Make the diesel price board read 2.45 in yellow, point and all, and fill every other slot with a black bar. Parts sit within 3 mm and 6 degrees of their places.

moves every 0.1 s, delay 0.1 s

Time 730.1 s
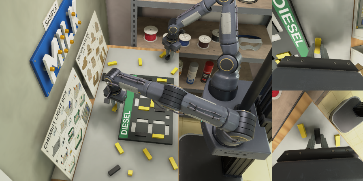C550 R551767539500600500572500431019e609655530 L473771448500600500410500543019e536694403

R495494442500488500500 L514485481500494500500
R495498441500488500500 L516489479500494500500
R495500442500489500500 L517494478500494500500
R495500443500490500500e481503497 L518497478500494500500
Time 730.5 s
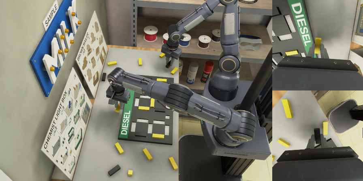C550 R549765516500600501583501444019e606654526 L478766440500600500406500535019e540685395

R495499442499489500500 L518498478500494500500e509486477
R495499443499489500500 L517498478500493500500e509487479
R495500443499489500500 L517499478500493500500
R495500443500489500500 L518500478500494499500
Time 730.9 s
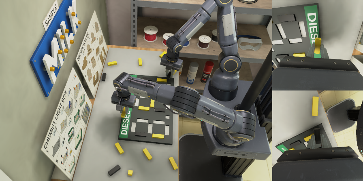C550 R546765489500600500591500459019e595656523 L486765430499600500403500525019e545678386

R495499443500489500500 L518502479500494499500
R495499444500489500500 L517503479500494500500
R495502445499489500500 L516505480500494500500
R495505449499489500500 L514508483500494500500
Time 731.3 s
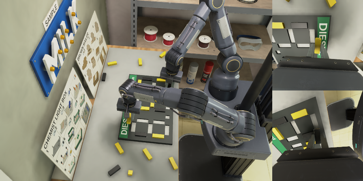C550 R544765469500600501596500472019e582659514 L492767423500600500402500517019e550673380

R496509461499489501500 L510511489500495500500
R498513472500490501500 L506511494500497500500
R500514485500493500500 L503509498
R500511495500496500500 L501506500
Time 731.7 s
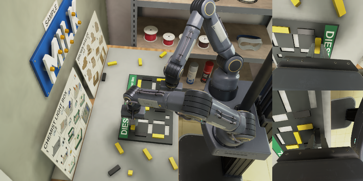C550 R543770453500600501599500487019e573663506 L495771418500600500401500511019e550673379

R501506501 L501503500
R501502501
hold
hold
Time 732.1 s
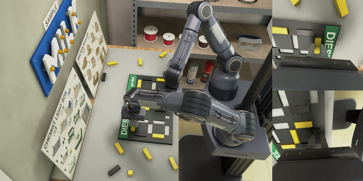C550 R542772453500600500599500489019e572663505 L495772418500600500401500511019e550673379

R501501501 L501500501500499500500
R502503501 L501501501
R502504501500501500500 L501503501
R501504500 L501504500
R501505500 L501505500
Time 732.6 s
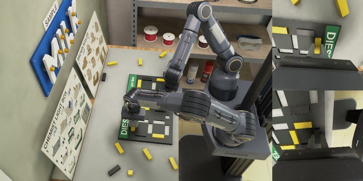C550 R543774453500600500599500488019e571664505 L495774418500600500401500511019e549674379

R501506500 L501506500
R501508500 L501508500
R501509500 L501509500
R501507500 L501508500
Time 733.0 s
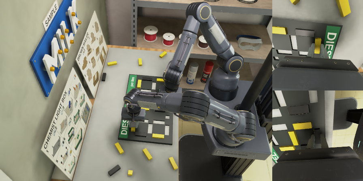C550 R543775453500600500599500488019e570664504 L495775418500600500401500510019e549675379

hold
hold
R501504500500500500510 L501503500500500500510
R501501500500500500509 L501501500500500500509
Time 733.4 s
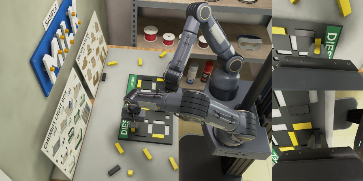C550 R543775453500600500599500488019e570665504 L495775418500600500401500510019e549675379

R501500500 L501500499
L501499499
R501499500
R501497500 L501497500
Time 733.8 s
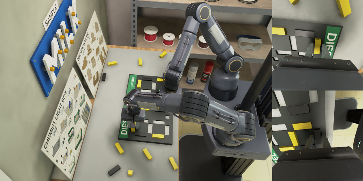C550 R542775453500600500599500488028e571665504 L495775418500600500401500510028e549675379

R501490500500501501500 L501494501
R501483503500502501504 L501489500
R504479514500505500500 L500484498500496501500
R508480527500508499500 L497481494500491500504
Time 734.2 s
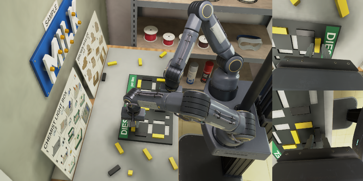C550 R543769457499600501599501483032e575662507 L495771417499600500400499507028e550673379

R511485541500510500500 L492483486500488500500
R513492550500510500500 L488487479500487500500
R514497554500510500500 L487492475500486500500
R514499553500510500500 L486495475500486500500
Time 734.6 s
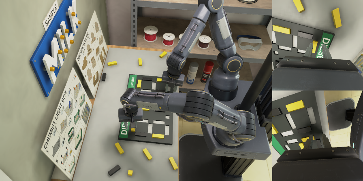C550 R547766474499600500596501471032e589657518 L491766410500600500400500490032e552672376

R514500554500510500500 L485498473500486500500
R514500554500510500500 L485499473500486500500
R514499554500510500500 L485500473500486500500
R514500554500510500500 L486502473500486500500
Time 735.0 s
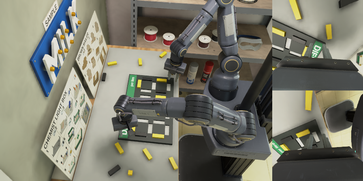C550 R552766496499600500591501458032e604654524 L484766399500600500404500471032e551674374

R514502552501510499500 L486505475500486501500
R512504547501509499500 L488507479500486501500
R510508539500510500500 L491510483500488500500
R508512527500509500500 L495511490500491500500
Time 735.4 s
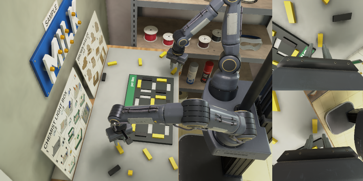C550 R557768516500600499584500445032e611653526 L479769390500600500412500453032e548678372

R505512514501506500500 L498510496
R502510505501503500500 L500506499499498501500
R501506500 L501503500
L501501500500500500500
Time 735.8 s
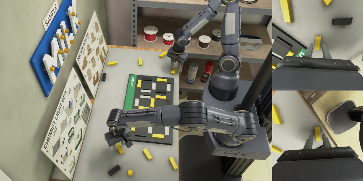C550 R558772520500600500580500440032e609654528 L478772389500600500414499448032e547679372

hold
hold
R500504499 L502504500
R500509498 L502508500
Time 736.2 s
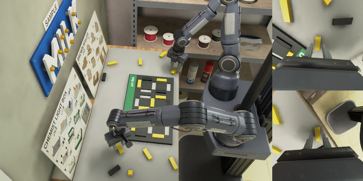C550 R558773520500600500580500440032e609654528 L478773389500600500414500449032e547679372

R500511498 L502511499
R501509499 L501509499
R501506499 L501506499
R501504500 L501503500
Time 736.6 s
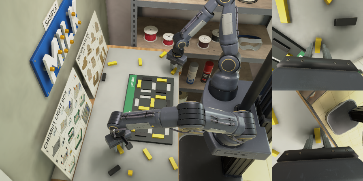C550 R558777519500600500580500440032e605656529 L479777389500600500414500449032e546681372

hold
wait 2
R501499500500500500478 L501499500500500500478
hold
hold
